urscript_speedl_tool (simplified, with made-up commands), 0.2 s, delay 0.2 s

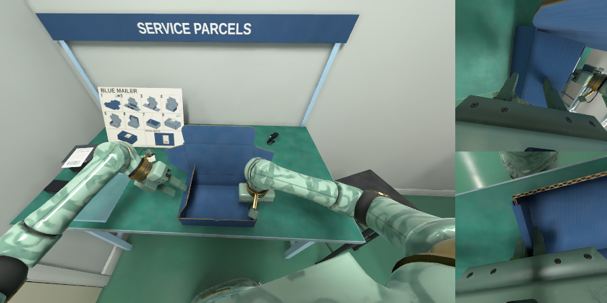R 92 552 247, 0 100 0, -100 0 3, 9. L -173 468 266, 60 80 -3, 80 -60 -3, 52. Base. Head -15 46. Camera 585, 0 72 69, 100 0 0

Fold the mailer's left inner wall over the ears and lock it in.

right: speedl(in_tool([0.000, 0.000, 0.000, 0.00, 0.00, 0.00]), a=5)
right: rq_move(254)
left: speedl(in_tool([0.002, 0.021, 0.029, 0.71, 0.03, 0.00]), a=5)
left: rq_move(104)
set_base([0.000, 0.000, 0.00])
set_head([0.00, 0.00])
